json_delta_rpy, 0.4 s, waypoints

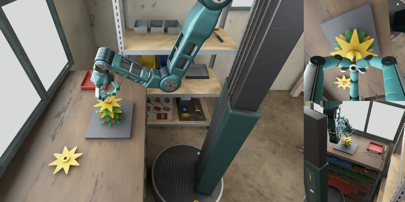R 473 76 980, 0 0 -100, -81 59 0, 14, tips 0 -16 135, 12 7 134, -13 8 135. Base. Camera 118 628 1518, 17 -72 -67, -97 -23 0

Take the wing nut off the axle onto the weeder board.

{"arm": {"position": {"x": -0.2, "y": -10.8, "z": -0.1}, "rotation": {"roll": 0.5, "pitch": 0.2, "yaw": -0.4}, "grip": 0.00, "thumb": {"thumb_x": 0.0, "thumb_y": 5.5, "thumb_z": -3.5}, "index": {"index_x": -3.5, "index_y": -2.0, "index_z": -2.5}, "middle": {"middle_x": 8.0, "middle_y": -6.5, "middle_z": -6.5}}, "base": {"forward": 0.1, "left": 0.0, "turn_left": 0.0}}
